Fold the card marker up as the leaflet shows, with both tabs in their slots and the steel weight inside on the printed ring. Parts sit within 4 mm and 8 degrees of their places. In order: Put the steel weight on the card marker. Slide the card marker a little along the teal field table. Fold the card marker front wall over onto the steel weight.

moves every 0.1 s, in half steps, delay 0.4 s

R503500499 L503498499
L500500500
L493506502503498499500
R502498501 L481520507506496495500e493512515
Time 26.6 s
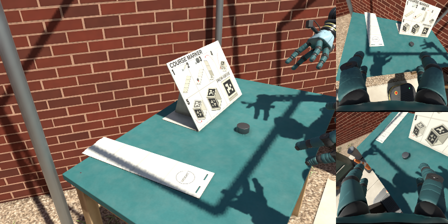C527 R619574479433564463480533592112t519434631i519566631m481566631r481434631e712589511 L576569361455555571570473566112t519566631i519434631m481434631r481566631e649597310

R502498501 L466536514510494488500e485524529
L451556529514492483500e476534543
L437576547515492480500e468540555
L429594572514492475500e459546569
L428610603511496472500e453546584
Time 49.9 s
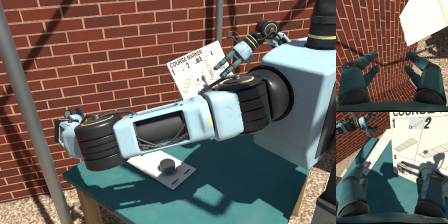C527 R546582488424564488513533593112t519434631i519566631m481566631r481434631e645599487 L410618457477543588511590459058t519537631i519462631m481462631r481537631e468567353

R502500501
hold
L503500499
L501514503
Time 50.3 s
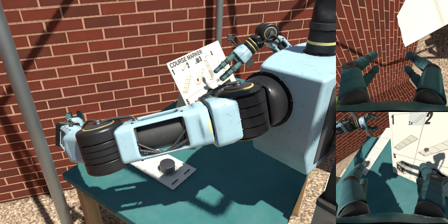C527 R546583488424564488513533593112t519434631i519566631m481566631r481434631e645599487 L411619457477543588511590459058t519537631i519462631m481462631r481537631e468568353

L500532506
L500558515
L498578518502500501500
L505580525
L512570527
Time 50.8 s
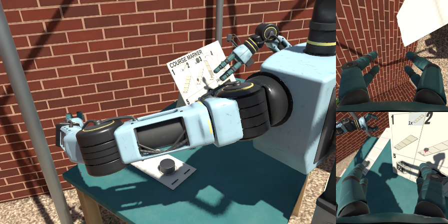C527 R546583488424564488513533593112t519434631i519566631m481566631r481434631e645599487 L411621457477543588511590459058t519537631i519462631m481462631r481537631e468569354

L528544536
L541520544
L542496540506500502500
L535476530511502504500
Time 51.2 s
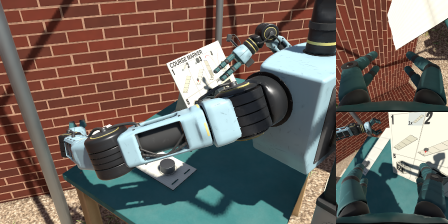C527 R546584488424564488513533593112t519434631i519566631m481566631r481434631e645599487 L411632461478542588511591459058t519537631i519462631m481462631r481537631e470578360

L526450510522504509500
L520428496534506513500
L519412487543510518500
L518406483548514519500
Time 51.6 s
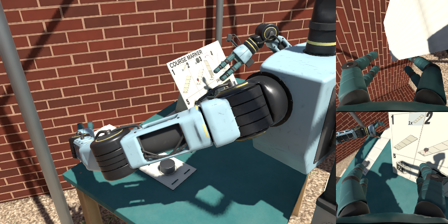C527 R546584488424564488513533593112t519434631i519566631m481566631r481434631e645599487 L416634467477540589510592461058t519537631i519462631m481462631r481537631e471580363

L519408481548518521500
L521414481547520523500
L521422479547522525500t499500500
L523428480544526526500
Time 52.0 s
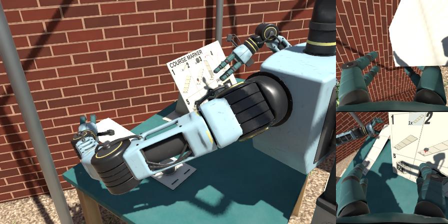C527 R546583488424564488513533593112t519434631i519566631m481566631r481434631e645599487 L419622467479521595502598479058t519537631i519462631m481462631r481537631e473585356

L525434481542528528500
L527438481540530527500
L528442484537532528500
L530446484535532530500i500503500m500503500r500498500
